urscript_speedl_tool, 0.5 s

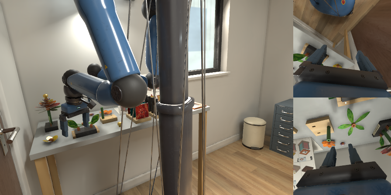R -343 230 983, -29 83 48, -87 -3 -49, 40. L -328 281 670, -15 98 9, -52 0 -86, 94. Base. Camera 393, -1 23 97, 100 6 0

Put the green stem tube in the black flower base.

speedl(in_tool([0.063, -0.122, 0.066, -0.78, -0.27, -1.03]), a=5) # right
rq_move(146) # right
speedl(in_tool([0.000, 0.000, 0.000, 0.00, 0.00, 0.00]), a=5) # left
rq_move(0) # left
set_base([0.000, 0.000, 0.000])
